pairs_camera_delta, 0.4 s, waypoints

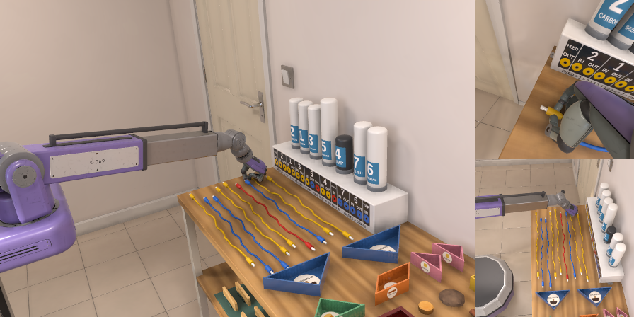R 57 87 1803, -16 81 56, 96 0 28, 0, tips 18 36 105, 19 57 102, 7 33 78, -8 29 71, -17 30 62. Base. Camera 767, -11 -92 -38

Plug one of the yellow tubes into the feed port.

position x=+0 y=-2 z=-1 thumb thumb_x=+3 thumb_y=+26 thumb_z=-23 index index_x=+5 index_y=-21 index_z=-17 middle middle_x=+0 middle_y=-1 middle_z=-5 ring ring_x=+0 ring_y=-1 ring_z=-6 little little_x=+0 little_y=+0 little_z=-4
